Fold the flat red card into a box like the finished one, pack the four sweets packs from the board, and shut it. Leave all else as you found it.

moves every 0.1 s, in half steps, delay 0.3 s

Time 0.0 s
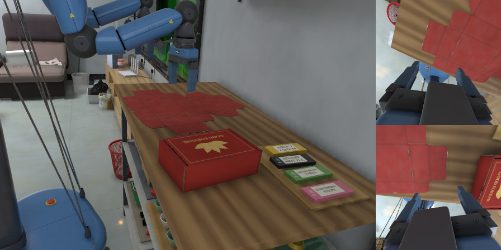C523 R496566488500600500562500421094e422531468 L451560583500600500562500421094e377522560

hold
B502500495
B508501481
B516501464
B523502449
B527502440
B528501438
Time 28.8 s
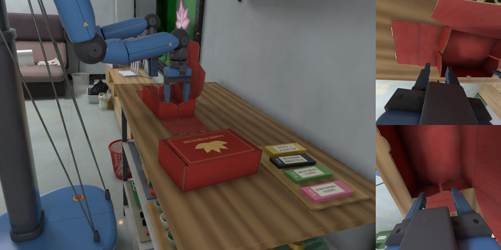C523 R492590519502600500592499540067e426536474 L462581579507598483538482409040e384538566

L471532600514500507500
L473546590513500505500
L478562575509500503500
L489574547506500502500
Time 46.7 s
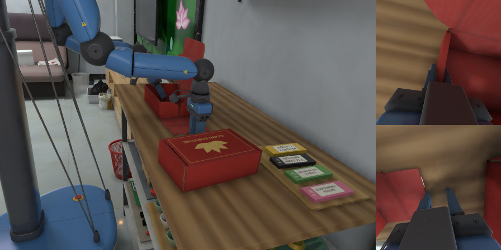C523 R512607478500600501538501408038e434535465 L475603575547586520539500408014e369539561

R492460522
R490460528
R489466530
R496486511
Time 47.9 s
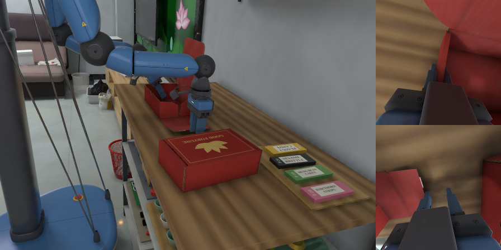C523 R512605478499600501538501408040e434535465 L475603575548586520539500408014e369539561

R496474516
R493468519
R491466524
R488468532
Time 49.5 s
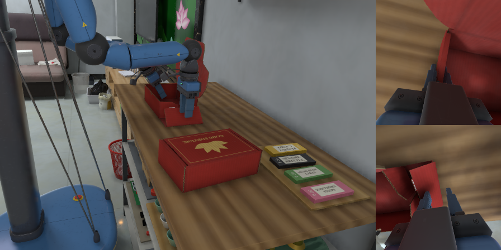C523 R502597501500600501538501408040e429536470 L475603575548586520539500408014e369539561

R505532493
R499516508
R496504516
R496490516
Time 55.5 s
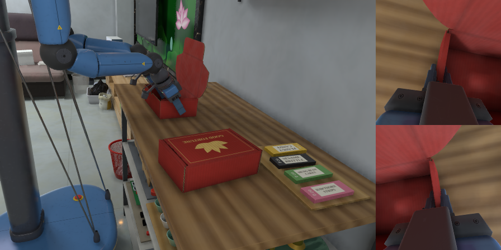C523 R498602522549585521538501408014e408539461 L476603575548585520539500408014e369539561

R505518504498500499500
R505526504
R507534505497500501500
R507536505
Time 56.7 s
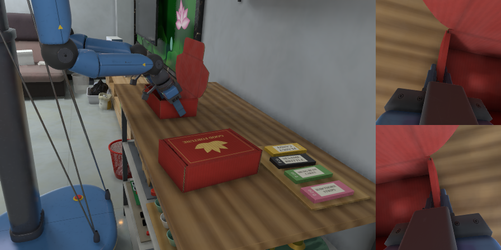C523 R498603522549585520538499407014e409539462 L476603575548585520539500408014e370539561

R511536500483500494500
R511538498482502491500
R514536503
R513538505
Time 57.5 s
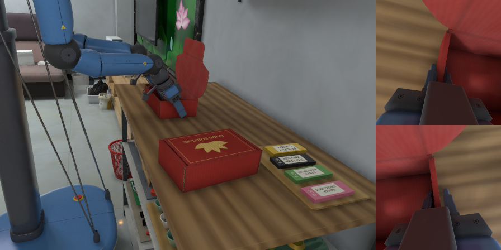C523 R498604521550586512540489409026e411539463 L476603575548585521539500408014e370539561

R505508510517504500500 L504512508507504498500
R504500508517506500500 L502506505503504497500
R504494506511504498500 L501498503500502496500
R500496504 L501496503
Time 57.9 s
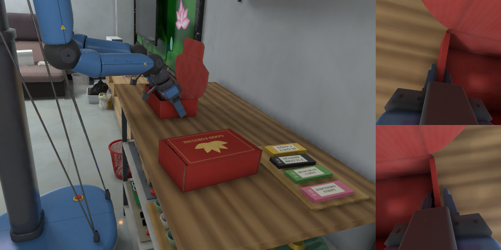C523 R498604522547586518540496409026e410539462 L476603575547585522539502408015e370539561

R499496502 L502496501500502496500
R500490500 L500490500
R497484497 L499484497
R483486487500504500500 L492486488501504498500
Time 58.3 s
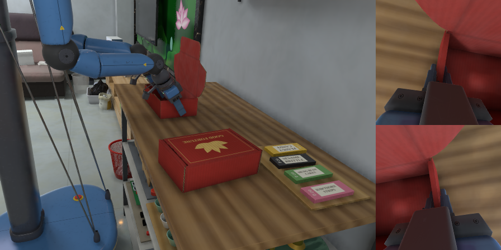C523 R498603523548585521539501408014e408540462 L476603576549585521538501408014e368540561

R472494477502506501500 L484494481500506500500
R478498483502504501500 L489498485500506500500
L496500494
hold
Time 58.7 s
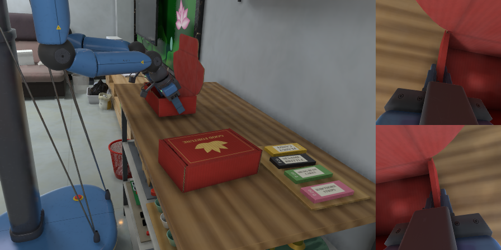C523 R495600520550585520536501407014e405539458 L474600573550585519536500407014e365539561

hold
R500500500
R498500499 B500496502
B499489505
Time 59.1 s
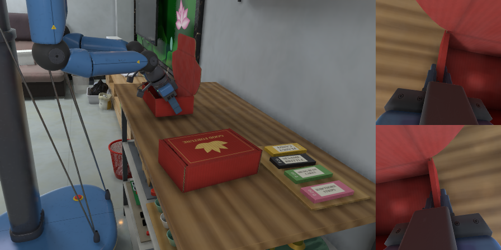C523 R494600519550585520535501406014e404539458 L473600573550585519535500406014e365539561

B498481508
B497473511
B496466514
B496460516
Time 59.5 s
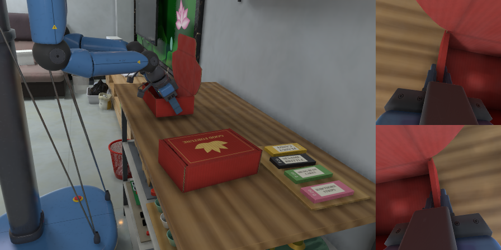C523 R495600518550585520536501407014e405539456 L473600571550585519536499407014e365539559

B496455518
B495451520
B495449521
B495447522
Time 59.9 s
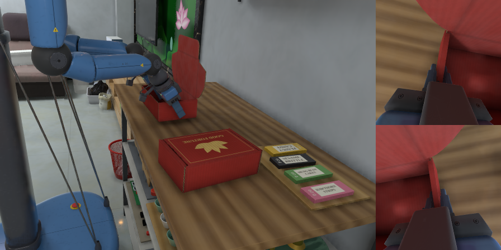C523 R498600508549585522540501408014e410539444 L475600560549585521540500408014e366539545

B495446522
B495446522
B495448521
B496451520
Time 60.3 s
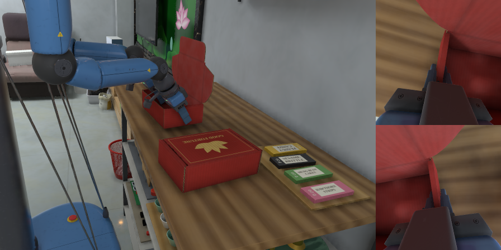C523 R504600494547585525546501411014e420539425 L477600545547585524546500411014e370539523

B496455519
B496460517
B496465514
B497472511
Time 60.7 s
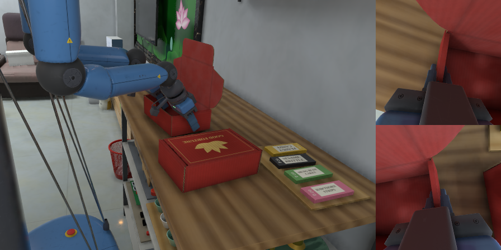C523 R511600480545585529552501414014e431539406 L480600529546585527551500414014e375539501

B498479509
B499487506
B499494502
hold
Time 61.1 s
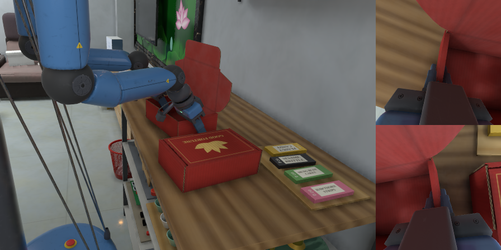C523 R515600472544585530555501417014e440539393 L483600520545585529555500416014e379539486

hold
hold
hold
hold
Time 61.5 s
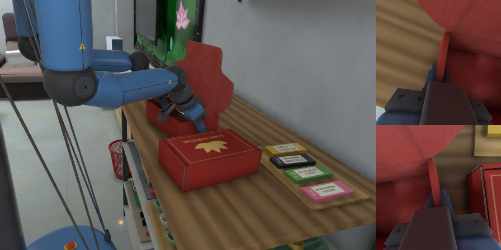C523 R516600471544585531556501417014e442539390 L483600518544585529555500417014e380539482

hold
hold
hold
R498506499 L502506501500500500500
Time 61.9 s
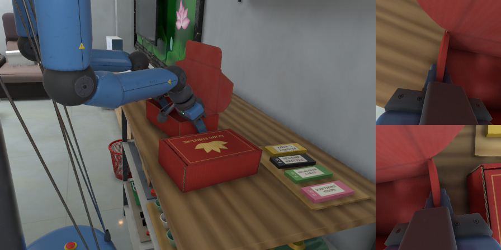C523 R516600471544585531556501417014e442539390 L483600518544585529555500417014e380539482

R498514499497500501500 L504512501
R501514498 L504514501
R500512500500500500512 L504512501500500500512
hold
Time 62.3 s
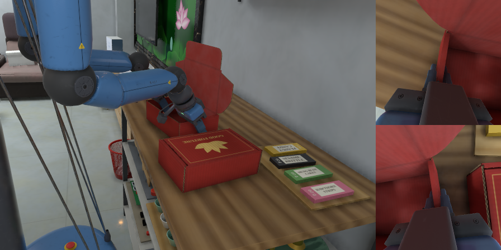C523 R516601471544585530556501417014e442539390 L484601518544585529555500417014e381539483

hold
hold
R498502499
hold
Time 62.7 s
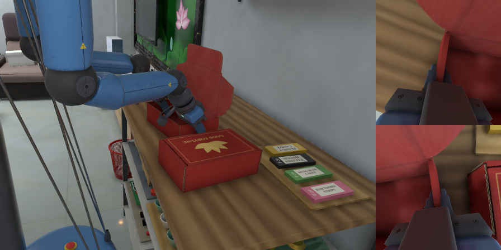C523 R516603471544585530555500417014e442539391 L484603519544585529555500416014e382539483

R499494497497500501534 L499498502500500500526
R497460493492500512500 L496478499494500506500
R497422491486500522500 L493454496485502512500
R495406482482500527500 L492440494481504514500
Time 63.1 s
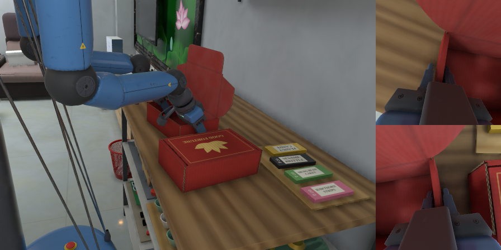C523 R516603471543585529556500417039e442539391 L484602519544585529555500416040e382539483

R496408473483500525500 L491440496480502516500
R507436447488500518500 L489440498480502516500
R522466423492502512500 L490442501481502514500
R545488422497504505500 L487450508480496508500
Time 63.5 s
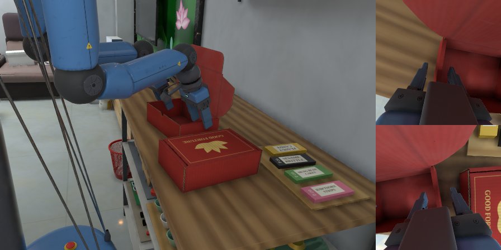C523 R515584467528594519556500417060e446539396 L482591518536592517554494416052e385539484

R565498438499506502500 L485460519479492503500
R583500469500508500500 L486474529481488497500
R596498497498510499500 L484486535481486492500
R602496513498512499500 L484492538482484491500
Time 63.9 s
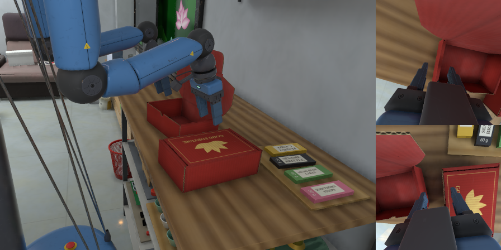C523 R524580452523596515553501415060e447539396 L480580520530595503556485419052e390539486

R601496514498512499500 L486494536484484492500
R599498513500512500500 L486494536484484492500
R599500511500512500500 L484492535485484490500
R595512513500512500500 L485490533485484490500
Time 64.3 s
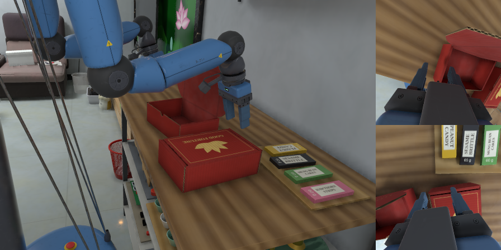C523 R543580452524596513547500412060e459538403 L477578527535593494563472427052e390539487

R592530513499512497500 L486492536485484490500
R586546512499510497500 L486492539485486490500
R575550509500508500500 L487492534485486490500
R544532506 L491496521
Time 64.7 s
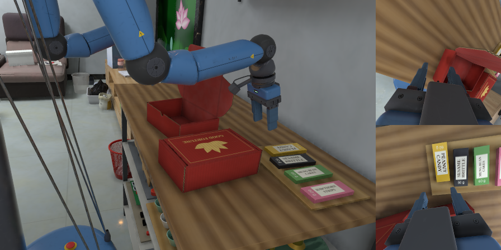C523 R564582455525596511539500408060e477531411 L473576534543589488568459439052e390539488

R512510503501502498500
R497502501 L498498499500500500500
hold
hold
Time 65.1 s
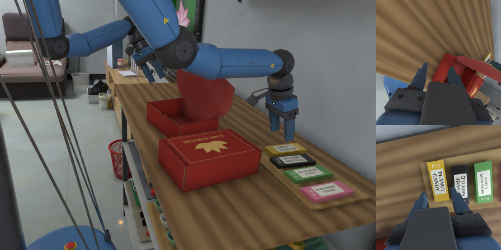C523 R578591457525596509534500406060e491523416 L471575540549586484570451449052e390539490

hold
hold
hold
R499498497 L499498497
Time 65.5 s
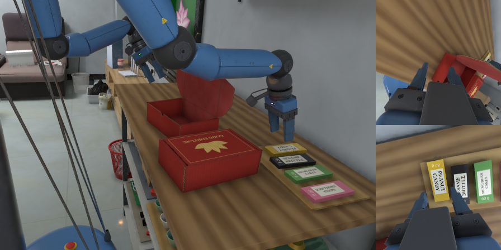C523 R577590457526596510534500406060e491523416 L471575540549586484570450449052e390539490

R498498496
L499498497
hold
hold
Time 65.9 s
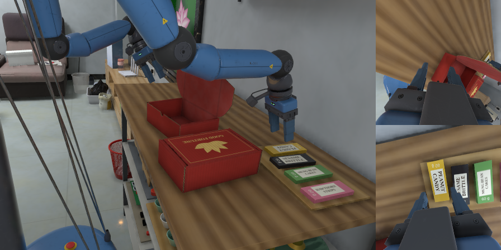C523 R577590456526596510534500406060e491523416 L471574540549586484570450449052e390539490

R500522500
R501542498
R501542498
R500534500
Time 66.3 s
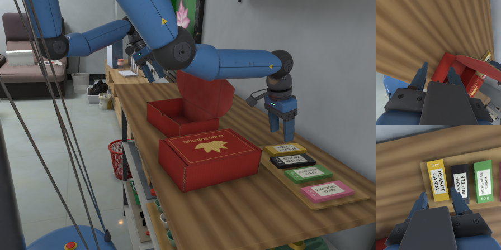C523 R577591456526596510534500406060e491523416 L471574540549586484570450449052e390539490

R500532500
R500528500
R500516500
R500506500
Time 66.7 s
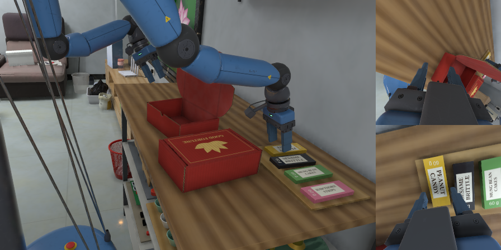C523 R577601456526596510534500406060e493521417 L471574540549586484570450449052e390539490

hold
R498498499500498500487
hold
R500500500500500500500
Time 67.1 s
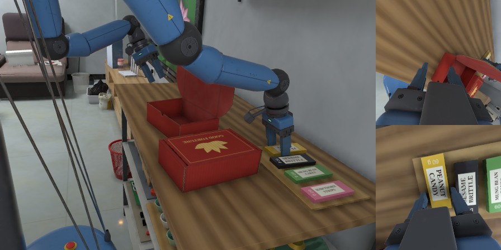C523 R577603456526596509534500406060e494521418 L471574540549586484570450449052e390539490

hold
R500492500
R500454500
R497416501500500500497
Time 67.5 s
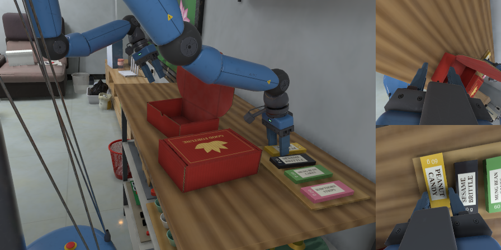C523 R577603456526596510535500406049e494521418 L471574540549586484570450449052e390539490

R479404496500498500500
R457412493500496500500
R428442488500492500500
R406474486500490500500
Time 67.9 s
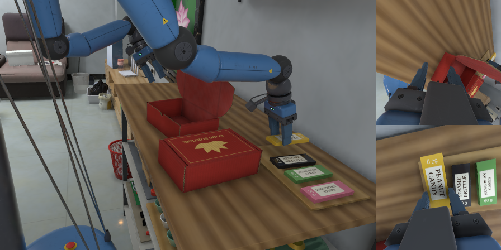C523 R577591456526596510535500406049e491523416 L471574540549586484570450449052e390539490

R396492483500490500500
R396496483500488500500
R396498483499488502500
R396500483499488502500
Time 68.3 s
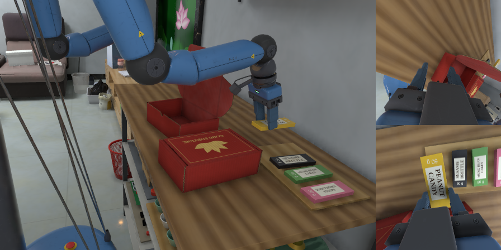C523 R557581453525596512541500409049e472534409 L471574540549586484570450449052e390539490

R393500484500488500500
R395498485500490500500
R397498496500490500500
R401498515500490500500
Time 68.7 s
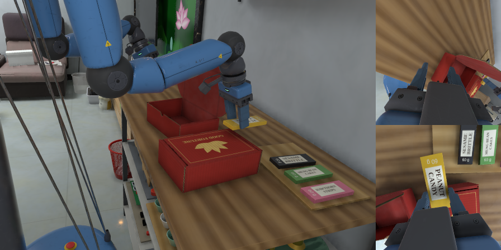C523 R537580450524596514549500413049e458538402 L471574540549586484570450449052e390539490

R417500545
R432502573501498503500
R444502588
R448500593
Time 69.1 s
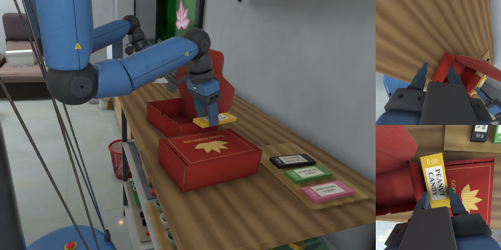C523 R515580451524596515555500416049e442539392 L471574540549586484570450449052e390539490

R448500593
R448500593
R449500591
R449502591
